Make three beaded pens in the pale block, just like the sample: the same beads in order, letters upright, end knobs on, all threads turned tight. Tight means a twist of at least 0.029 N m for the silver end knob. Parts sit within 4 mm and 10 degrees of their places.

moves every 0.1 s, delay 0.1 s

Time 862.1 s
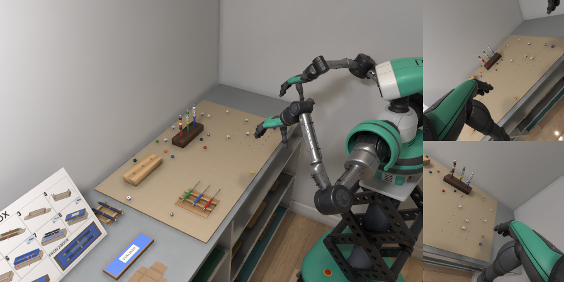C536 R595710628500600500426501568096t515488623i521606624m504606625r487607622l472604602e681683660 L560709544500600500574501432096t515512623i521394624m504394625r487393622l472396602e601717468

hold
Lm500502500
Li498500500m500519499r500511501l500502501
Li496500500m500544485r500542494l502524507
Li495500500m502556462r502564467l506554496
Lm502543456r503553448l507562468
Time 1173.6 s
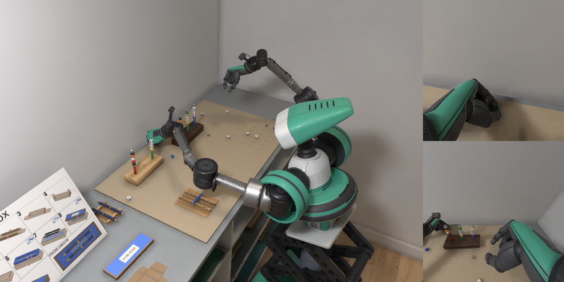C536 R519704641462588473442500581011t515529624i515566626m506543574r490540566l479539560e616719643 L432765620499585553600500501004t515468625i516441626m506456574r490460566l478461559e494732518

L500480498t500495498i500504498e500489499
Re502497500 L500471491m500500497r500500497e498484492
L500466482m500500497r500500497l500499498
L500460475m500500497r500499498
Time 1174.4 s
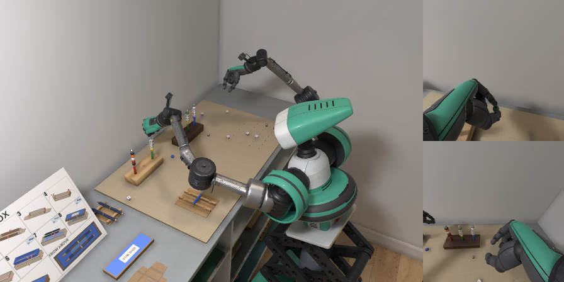C536 R519704641462588472441500581011t515529624i515566626m506543574r490540566l479539560e617718643 L432738605499585553600500502004t515468624i516442625m506456569r490459561l479460555e491721505

L501465459t501493499i501506499m500500498r500499498l500500499
L500473454
L500481452t501492498i501507498m500500497r499499498l500499498
L500489456r499499498
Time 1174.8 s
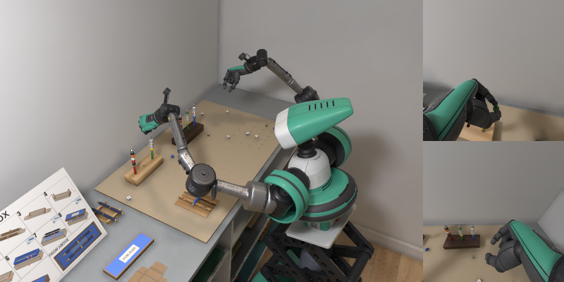C536 R519704641462588472441500581011t515529624i515566626m506543574r490540566l479539560e617718643 L432724586499585553600500502004t515467625i516442626m506456567r490458560l479460554e490716491

L500495462
L501497470
L501498479
L500499489t500493498i501506498
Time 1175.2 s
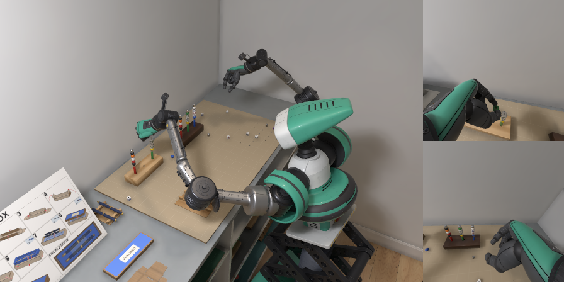C536 R519704641462588472441500581011t515529624i515566626m506543574r490540566l479539560e617718643 L432721571499585553600500501003t515467624i516442626m507456565r490457558l478459553e490718476

Lt500495499i500504499m500500501
Lr500501501l500501501
Lm500500502r500501502
Li501505498l501501502
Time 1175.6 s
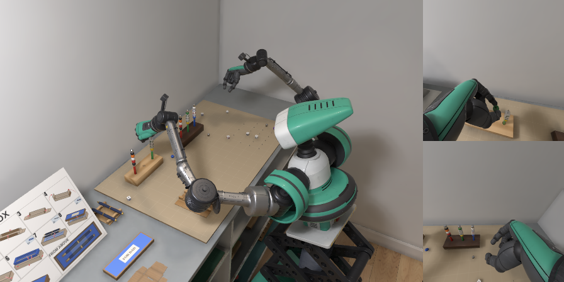C536 R519704641462588473442500581011t515529624i515566626m506543574r490540566l479539560e617718643 L432721570500585553600500501004t515467625i516442626m507456566r490458558l478459553e491719474

hold
hold
hold
L501503507
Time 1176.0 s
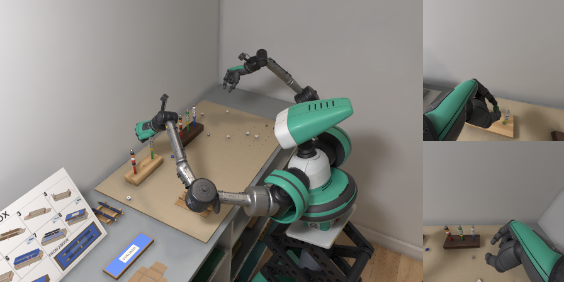C536 R519704641462588473442500581011t515529624i515566626m506543574r490540566l479539560e617718643 L432721570500585553600500501004t515467625i516442625m507456567r490459560l479460555e491719474

L502505515
L503506519e498497511
L503507517e499497510
L502507511
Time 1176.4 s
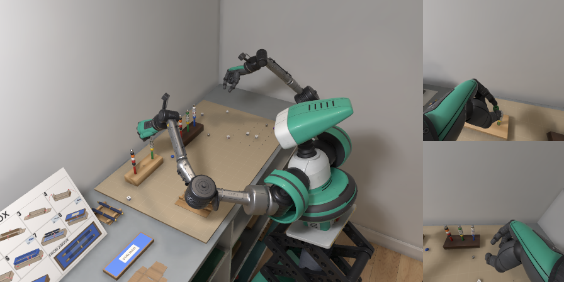C536 R519704641462588473442500581011t515529624i515566626m506543574r490540566l479539560e617718643 L433724576500585553600500501004t515467625i516442625m507456567r490459560l479460555e490718478

L501509504
L500508501
L500508499
L500509498
